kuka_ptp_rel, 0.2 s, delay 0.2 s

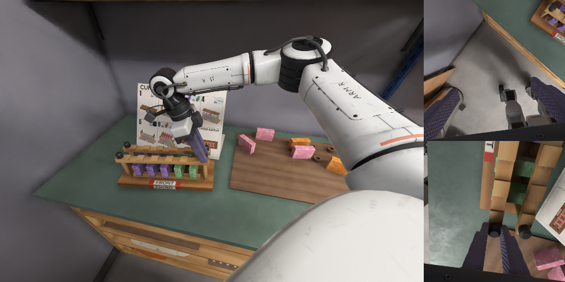R joints 105 33 -111 86 -76 99 -2, 465 -253 147, -22 -26 -94, 77 -64 0, 21. L joints 143 27 -126 72 -45 100 -146, 480 216 405, 0 0 -100, 0 -100 0, 128. Torso joints 385. Base. Head -36 40. Camera 139 -50 533, 62 -45 -64, -59 -81 0

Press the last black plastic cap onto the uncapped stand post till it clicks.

R: PTP_REL {A1 -0.43, A2 0.17, A3 -0.12, A4 0.13, A5 -0.35, A6 -0.51, A7 0.01}
R: GRIP(0.0)
L: PTP_REL {A1 -0.07, A2 -0.07, A3 0.00, A4 -0.09, A5 0.00, A6 0.00, A7 -0.02}
